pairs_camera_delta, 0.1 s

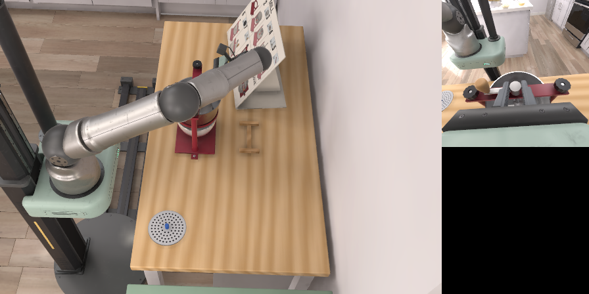R -76 -203 1498, -85 27 44, 3 -83 56, 25. Base. Camera 1350, 3 -57 -82

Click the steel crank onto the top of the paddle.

position x=-1 y=+3 z=+6 rotation rx=+0.0 ry=-0.1 rz=+0.0 grip=-25 | base forward=+0 left=+0 turn_left=+0.0
